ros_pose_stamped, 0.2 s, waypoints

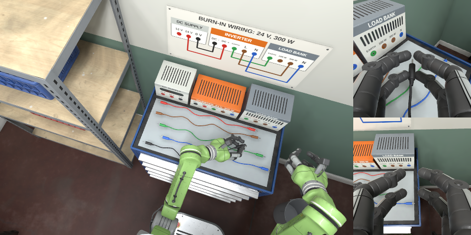R 508 -191 318, 76 0 -65, 0 -100 0, 18, tips 18 -17 146, 18 17 147, -18 17 146, -18 -17 147. L 545 -14 136, 53 -73 -43, -81 -59 1, 2, tips 18 9 147, 18 -9 147, -18 -12 147, -18 12 147. Base. Camera 213 169 1141, 35 10 -93, 30 -95 1
right_pose: {position: {x: 0.5081, y: -0.1906, z: 0.3178}, orientation: {x: 0.907, y: 0.000, z: 0.420, w: 0.002}}
right_gripper: {position: 0.0177}
right_thumb: {thumb_x: 0.0184, thumb_y: -0.0167, thumb_z: 0.1463}
right_index: {index_x: 0.0184, index_y: 0.0171, index_z: 0.1468}
right_middle: {middle_x: -0.0184, middle_y: 0.0168, middle_z: 0.1465}
right_ring: {ring_x: -0.0184, ring_y: -0.0169, ring_z: 0.1465}
left_pose: {position: {x: 0.5452, y: -0.0144, z: 0.1357}, orientation: {x: 0.753, y: -0.381, z: 0.477, w: 0.245}}
left_gripper: {position: 0.0023}
left_thumb: {thumb_x: 0.0184, thumb_y: 0.0091, thumb_z: 0.1468}
left_index: {index_x: 0.0184, index_y: -0.0093, index_z: 0.1467}
left_middle: {middle_x: -0.0184, middle_y: -0.0117, middle_z: 0.1473}
left_ring: {ring_x: -0.0184, ring_y: 0.0115, ring_z: 0.1473}
base: {forward: 0.0000, left: 0.0000, turn_left: 0.000}

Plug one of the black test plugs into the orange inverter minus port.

right_gripper: {position: 0.0179}
right_thumb: {thumb_x: 0.0184, thumb_y: -0.0166, thumb_z: 0.1462}
right_index: {index_x: 0.0184, index_y: 0.0172, index_z: 0.1469}
right_middle: {middle_x: -0.0184, middle_y: 0.0166, middle_z: 0.1471}
right_ring: {ring_x: -0.0184, ring_y: -0.0167, ring_z: 0.1471}
left_pose: {position: {x: 0.5708, y: 0.0283, z: 0.1457}, orientation: {x: 0.790, y: -0.295, z: 0.505, w: 0.187}}
left_gripper: {position: 0.0022}
left_thumb: {thumb_x: 0.0184, thumb_y: 0.0087, thumb_z: 0.1466}
left_index: {index_x: 0.0184, index_y: -0.0093, index_z: 0.1468}
left_middle: {middle_x: -0.0184, middle_y: 0.0007, middle_z: 0.1424}
left_ring: {ring_x: -0.0184, ring_y: 0.0005, ring_z: 0.1428}
base: {forward: 0.0000, left: -0.0001, turn_left: 0.000}
